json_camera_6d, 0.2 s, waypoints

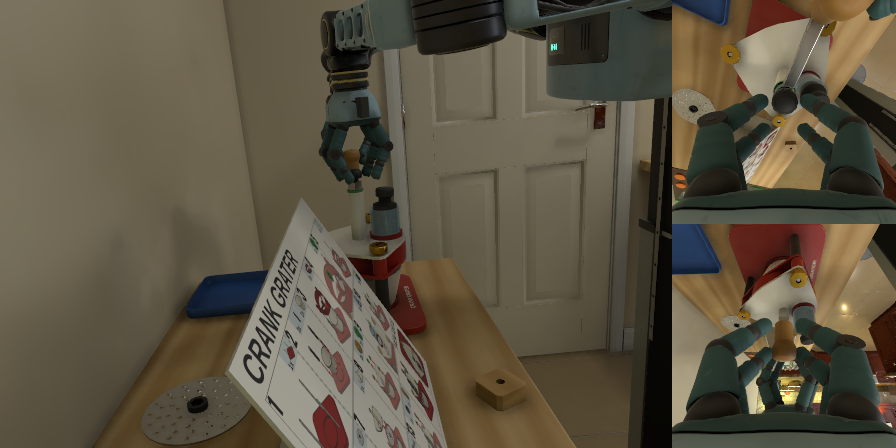R 29 -131 982, 8 96 -28, 99 -10 -4, 23, tips 19 -20 131, 19 20 131, -19 20 131, -19 -20 131. L 36 -87 866, 10 96 27, 92 -19 34, 32, tips 19 24 131, 19 -24 131, -19 -24 131, -19 24 131. Base. Camera 414, -10 -96 -27
{"right": {"position": [0.029, -0.131, 0.982], "rotation": [0.061, 0.275, 0.959, 0.995, -0.097, -0.036], "gripper": 0.023, "thumb": [0.019, -0.020, 0.131], "index": [0.019, 0.020, 0.131], "middle": [-0.019, 0.020, 0.131], "ring": [-0.019, -0.020, 0.131]}, "left": {"position": [0.036, -0.087, 0.866], "rotation": [-0.382, -0.216, 0.899, 0.919, -0.190, 0.345], "gripper": 0.032, "thumb": [0.019, 0.024, 0.131], "index": [0.019, -0.024, 0.131], "middle": [-0.019, -0.024, 0.131], "ring": [-0.019, 0.024, 0.131]}, "base": [0.000, 0.000, 0.000]}

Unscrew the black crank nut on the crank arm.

{"right": {"position": [0.029, -0.131, 0.982], "rotation": [0.060, 0.274, 0.960, 0.995, -0.095, -0.035], "gripper": 0.023, "thumb": [0.019, -0.020, 0.131], "index": [0.019, 0.020, 0.131], "middle": [-0.019, 0.003, 0.125], "ring": [-0.019, -0.001, 0.123]}, "left": {"position": [0.024, -0.086, 0.865], "rotation": [0.273, -0.291, 0.917, 0.957, -0.015, -0.290], "gripper": 0.033, "thumb": [0.019, 0.024, 0.131], "index": [0.019, -0.024, 0.131], "middle": [-0.019, -0.024, 0.131], "ring": [-0.019, 0.023, 0.131]}, "base": [0.000, -0.001, 0.000]}
